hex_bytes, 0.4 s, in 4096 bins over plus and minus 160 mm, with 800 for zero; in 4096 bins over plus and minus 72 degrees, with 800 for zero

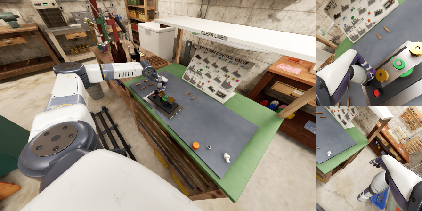R 420 206 -97, 0 100 0, 60 0 80, 96, tips 15 -12 123, 21 106 124, 4 106 125, -13 107 122, -28 104 102. L 26 475 584, 0 100 0, -79 -1 -62, 0, tips 15 -35 125, 16 -53 126, 6 -45 63, -11 -43 56, -22 -42 51. Base. Head 37 47. Camera 1401, 0 73 68, 100 0 0

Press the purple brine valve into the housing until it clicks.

800800800800800800000800800800800800800800800800800800800800800800800800800800800800CD47FE85E8027E67157F680080983E80A81F86380881884E800800800800800
